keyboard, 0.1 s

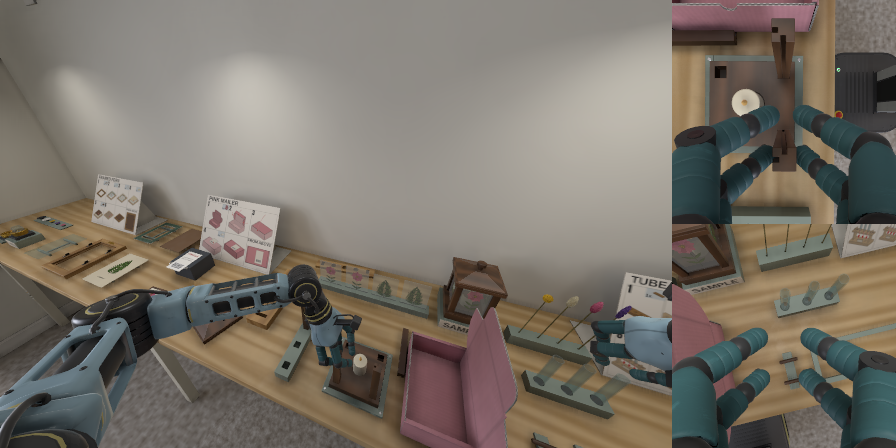R 479 381 212, 26 88 39, 83 0 -56, 23, tips 19 -19 131, 19 20 131, -19 20 131, -19 -20 131. L 18 545 306, 39 91 -15, -36 0 -93, 9, tips 19 14 130, 19 -11 128, -19 -14 131, -19 15 130. Base. Head 21 30. Camera 1521, 0 51 86, 100 0 0

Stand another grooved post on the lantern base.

L> x9 thumb 0 5 3 index 0 -7 5 middle 0 -6 4 ring 0 5 4
